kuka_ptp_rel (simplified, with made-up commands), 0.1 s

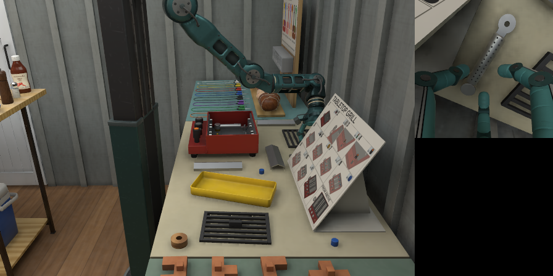R joints -23 38 47 -41 -96 -77, 550 113 37, 0 -5 -100, -15 99 -5, 48, tips 0 -33 153, 28 16 152, -28 16 152. Torso joints 792. Base. Camera 421 -1216 627, -20 90 -39, 98 20 -3

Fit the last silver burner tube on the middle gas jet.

PTP_REL {A1 0.09, A2 -0.15, A3 -1.06, A4 0.04, A5 0.97, A6 0.73}
